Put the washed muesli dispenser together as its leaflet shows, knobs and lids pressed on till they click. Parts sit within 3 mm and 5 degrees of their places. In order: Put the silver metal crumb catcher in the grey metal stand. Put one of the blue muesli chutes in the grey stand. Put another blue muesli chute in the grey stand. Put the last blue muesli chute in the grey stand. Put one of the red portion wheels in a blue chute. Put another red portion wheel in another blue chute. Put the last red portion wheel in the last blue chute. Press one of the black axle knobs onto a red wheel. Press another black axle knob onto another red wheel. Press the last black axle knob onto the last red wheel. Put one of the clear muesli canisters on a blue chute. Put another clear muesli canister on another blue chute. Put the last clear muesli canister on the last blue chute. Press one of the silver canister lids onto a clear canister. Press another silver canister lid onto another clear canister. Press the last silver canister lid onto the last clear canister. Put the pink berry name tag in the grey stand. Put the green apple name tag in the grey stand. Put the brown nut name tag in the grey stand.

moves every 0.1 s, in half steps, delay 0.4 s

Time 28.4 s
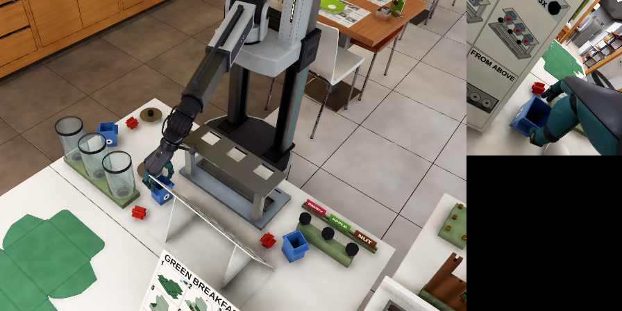C547 R451800491500600500428500431064t515508622i523586623m506587623r491531578l482532570e477746536

Rt500504500m500495500
Rt500503500i501500500m500499500
Rt500511499i500495501m500496499r500499497l501499498
Rt501519497i499491501m500491498r500499496l502499496
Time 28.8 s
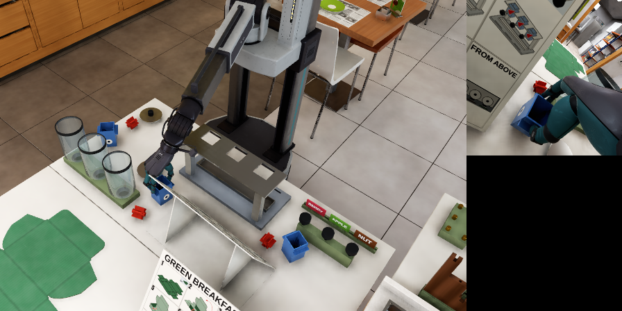C547 R451801491500600499428500431059t515511622i523588623m506581623r491531578l482532570e477748536

Rt501520497i499491501m500489498r500499496
Ri499493500m500486497r500499496l502500496
Ri500495500r500499496l501499496
Rt500519496i500495500m500485497r500499496l501499496
Rr500499496l501499496
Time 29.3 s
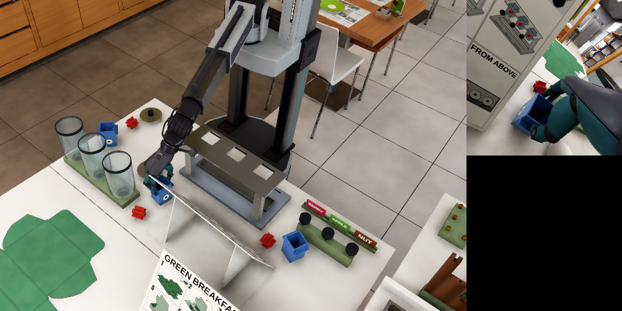C547 R451801491500600499428500431054t516515622i523585623m506581623r491531576l482532568e477748536

Rr500499496l501500497
R498496500r500499496l500500497
R498478500r500499496
R498456502500496500500r500500496l500501498
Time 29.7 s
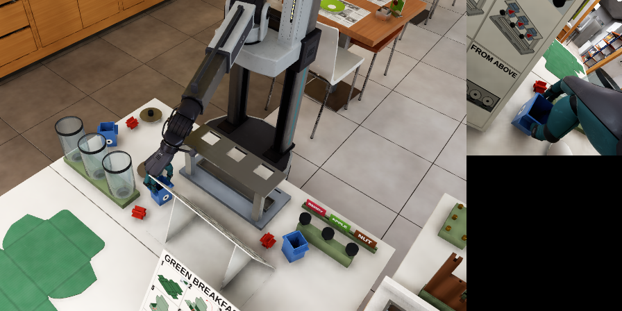C547 R451801491500600500428500431052t516515622i523582624m506581623r492530572l483531562e477748536

R505432507502486502500
R512416510503476504500
R522412513503468506500t499518496r500500497
R529420514505466505500
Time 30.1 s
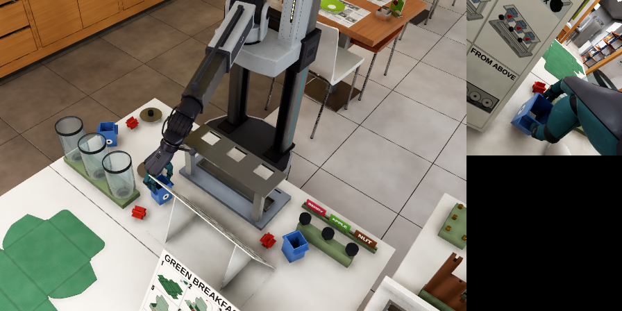C547 R451800491500600500428500431052t516515622i523582624m506581623r492528568l483530558e477746536

R534424511505464505500
R535426506503462504500
R537428506503462504500
R539432504505462503500
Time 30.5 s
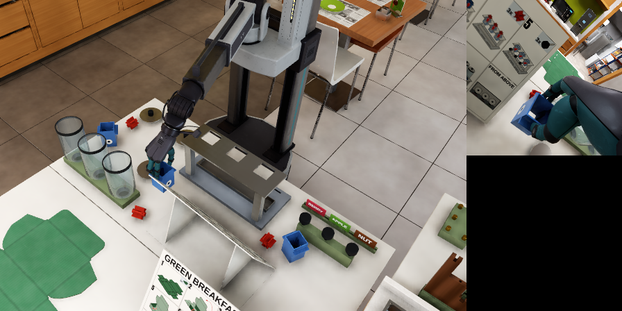C547 R455782493497600501442499419052t516515622i523582624m506581623r492529565l483531557e478733540

R541436502505462503500
R543438501502462502500
R547444503502462502500
R551450504504462501500
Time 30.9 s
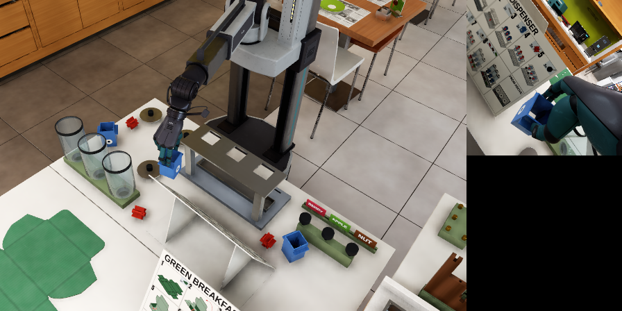C547 R463766495492600503466500406052t515515622i523582624m506581623r492528564l483531556e481719544

R554458506504464501500
R556466507502464502500
R558474509502462502500
R561484513504462499500
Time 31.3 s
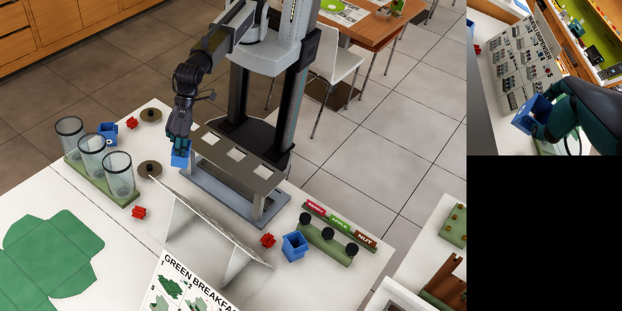C547 R473754495488599502493502400052t515515622i523582624m506581623r492528564l483531556e484708545

R563492516504462499500
R566498520504462499500
R568504521504464499500
R571508523504464499500
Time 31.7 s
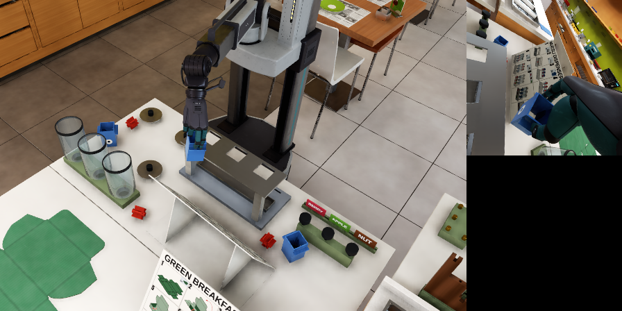C547 R485747496486599501521504402052t515515622i523582624m506581623r492528564l483531556e489701546

R569510525506462499500
R569510527506462499500
R569512525504462499500
R563512524504464499500
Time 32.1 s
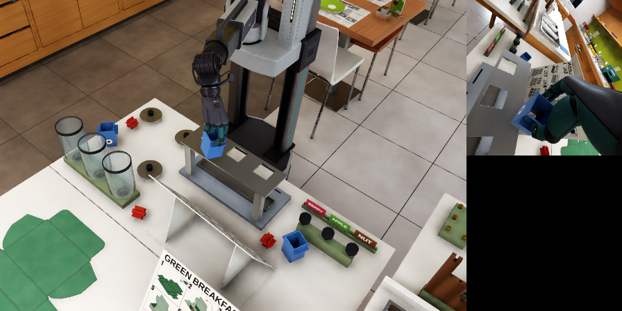C547 R500747501485599500546507412052t515515622i523582624m506581623r492528564l483531556e496700547

R543516517504472499500
R524518510504482499500
R509512505502490500500
hold
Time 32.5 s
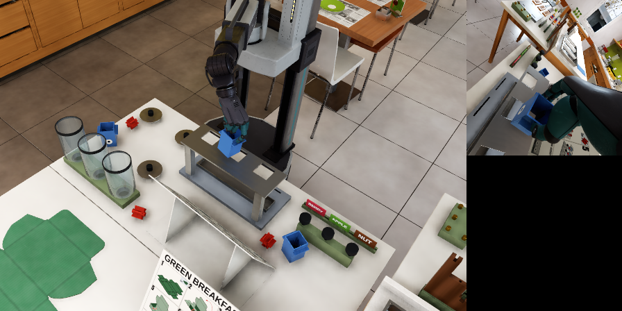C547 R515750506484599498569509428052t515515622i523582624m506581623r492528564l483531556e504701548

R498500500
hold
R498502500
R496508501
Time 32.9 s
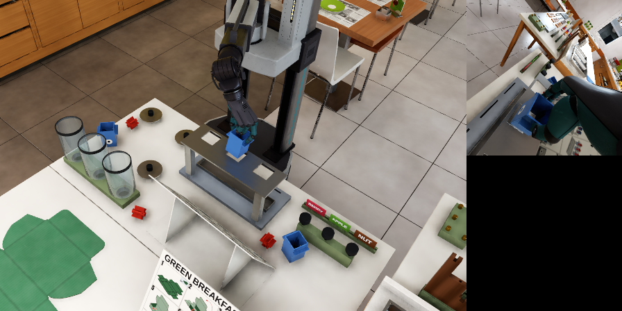C547 R520752508484599498577511437052t515515622i523582624m506581623r492528564l483531556e508704548

R496516503498500502500
R496516503
R498512502
R501504504
R505500505
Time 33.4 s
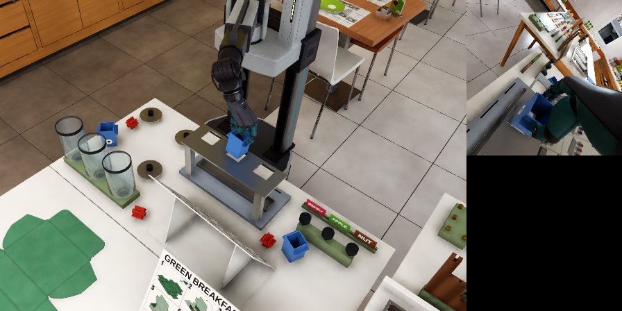C547 R520754508484599498577511437052t515515622i523582624m506581623r492528564l483531556e508704548

R507500503
R504500497501500496500
R495502495501500492500
R487506496500500488500
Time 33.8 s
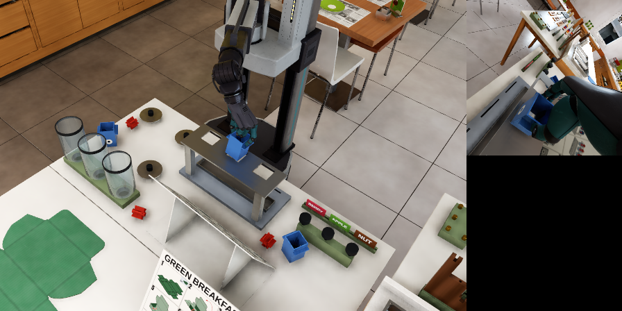C547 R521756509483599497577511437052t515515622i523582624m506581623r492528564l483531556e509707549

R486510498500500488500t502519496i500496500m499485496
R488510500502500489500
R492506499501500494500
hold
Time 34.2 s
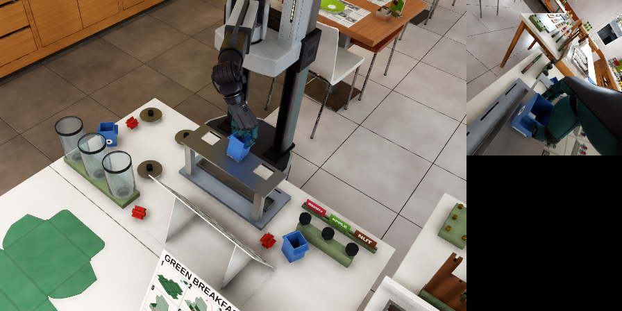C547 R521756508487599498577509437052t515515622i523582624m506580623r492528564l483531556e508707549

hold
hold
R494516501499500494500
R490534500500500490500
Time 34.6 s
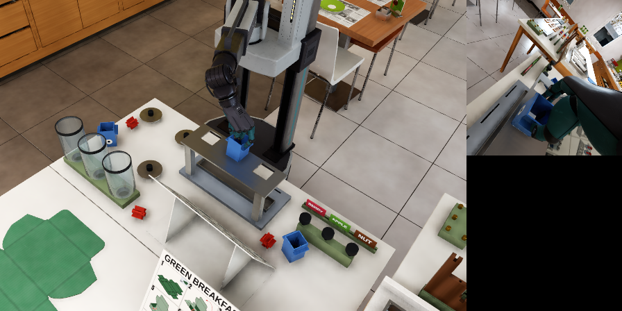C547 R520758508492600499578505437051t516515622i523582623m506580623r492528564l483531556e504710548

R488548498500500490500
R490554500501500494500
R494550501499502496500
R496538501t499519496
R498518500500500500500
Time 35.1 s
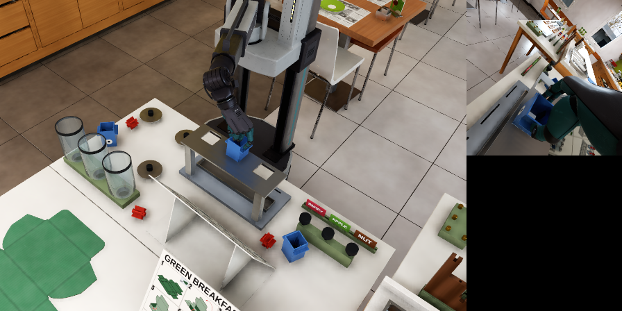C547 R519760508495600498578503437052t516514622i523582623m506580623r492528564l483531556e502713548

R498504500
hold
hold
Rt500510499i500498500m500493499r500500499
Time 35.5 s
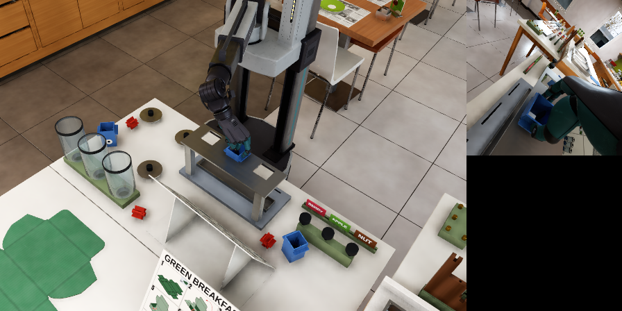C547 R518771508499600499578500437051t516515622i523582623m506580623r492528564l483531556e500723548

Rt499500500i501500500m501500500r500500501
Rt500499500i500501500m500501500r499500500
Rr500500499
R496498499t500499500i500501500m499500500r500500499
Rt500499500i500501500m500501500
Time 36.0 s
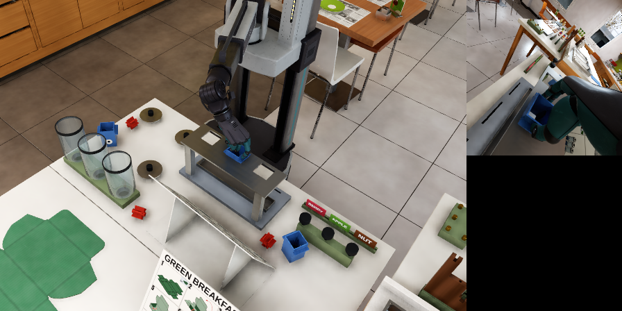C547 R518773508499600499578500437052t515514622i523582623m506580623r492528564l483531556e500723548

R498496500t500495500i500505500m500505500r500500501l500500501
R498492500t500493500i500507499m500508500r500500504l500500502
R498484500i500506499r499502509l500500508
R498478500m501503500l499501510
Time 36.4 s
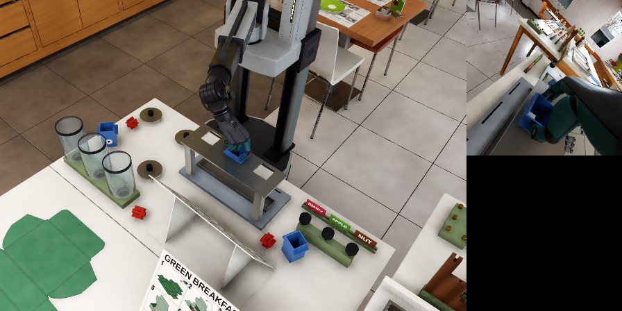C547 R518772508499600499578500437056t515512622i524583623m505582623r492528565l483531557e500723548

R498472500i500501500r499502507l499501509
R498472500i500499500r500501503l500501506
R496482501r500501503l500501504
hold
